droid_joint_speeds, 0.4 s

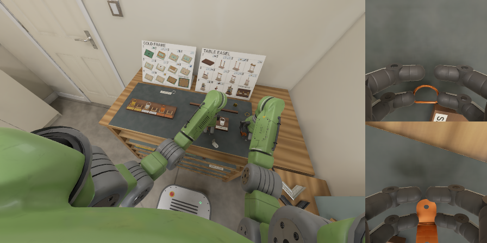R joints 8 -8 73 43 127 138 -78, 525 -259 860, 0 0 -100, -95 -30 0, 3, tips 18 -12 127, 18 8 127, -18 17 131, -18 -17 131. L joints -28 12 42 59 119 149 -23, 510 -31 855, -1 0 -100, 98 18 -1, 8, tips 18 15 128, 18 -9 127, -18 -20 131, -18 21 131. Torso joints 670. Base. Camera 103 16 1504, 54 14 -83, 25 -97 0

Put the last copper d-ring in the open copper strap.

[-0.55, 0.11, -0.19, 0.15, -0.09, 0.13, 0.79, 0.98, 0.000, 0.000, 0.000, 0.000, 0.000, 0.000, 0.000, 0.000, 0.000, 0.000, 0.000, 0.000, 0.34, -0.16, 0.33, -0.15, -0.03, 0.03, -0.46, 0.91, 0.000, 0.000, 0.000, 0.000, -0.003, 0.000, 0.000, -0.005, 0.000, 0.000, 0.005, 0.000, 0.019, 0.000, 0.000, 0.000]
